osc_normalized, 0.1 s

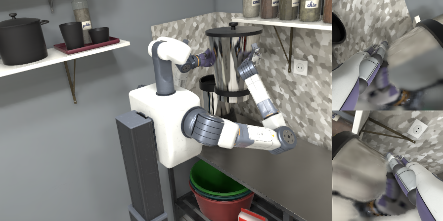R 559 76 597, 20 97 14, 96 -16 -25, 31, tips 58 102 75, 27 144 96, 5 153 102, -18 145 98, -39 125 83. L 530 171 595, 71 -70 13, -70 -66 25, 30, tips 56 -104 73, 27 -144 96, 4 -154 101, -17 -145 97, -38 -124 84. Base. Camera -557 -977 1014, 48 78 -41, 82 -56 -11

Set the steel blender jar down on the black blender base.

[-0.001, 0.032, 0.026, 0.000, 0.000, 0.000, 0.31, -0.010, 0.006, 0.000, 0.000, 0.000, 0.000, 0.000, 0.000, 0.000, 0.000, 0.000, 0.000, 0.000, 0.000, 0.000, 0.000, 0.032, 0.027, 0.000, 0.000, 0.000, 0.18, 0.000, 0.000, 0.000, 0.000, 0.000, 0.000, 0.000, 0.000, 0.000, 0.000, 0.000, 0.000, -0.008, 0.007, 0.006, 0.000, 0.000, 0.000]
